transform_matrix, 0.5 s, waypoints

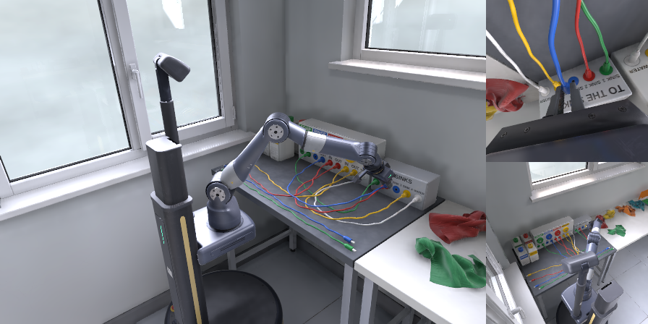R 574 -439 108, 63 -5 -78, 12 99 3, 14. Base. Camera -581 -1111 812, 51 75 -42, 81 -59 -6
matrix: -0.771 0.118 0.626 0.574 0.109 0.993 -0.053 -0.439 -0.627 0.028 -0.778 0.108; gripper: 0.014
base: 0.000 0.000 0.000

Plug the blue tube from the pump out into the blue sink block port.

matrix: -0.737 0.016 0.676 0.588 0.016 1.000 -0.006 -0.435 -0.676 0.006 -0.737 0.111; gripper: 0.000
